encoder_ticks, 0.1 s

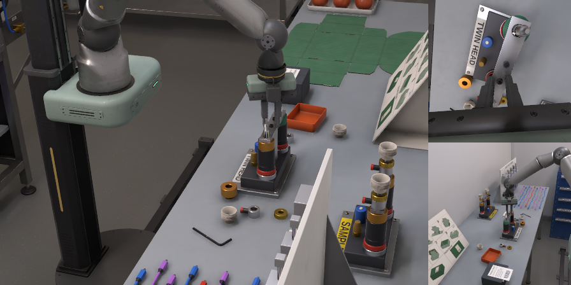R joints 40 39 32 95 -25 53 -111, 565 -158 165, 0 0 -100, 92 39 0, 18. Torso joints 529. Base. Camera 940 -1644 999, -29 82 -50, 95 31 -4
2499,2487,2415,3132,1766,2653,785,18,529,0,0,2048

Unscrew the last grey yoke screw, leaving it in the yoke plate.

2443,2469,2333,3131,1830,2639,1069,18,529,0,0,2048
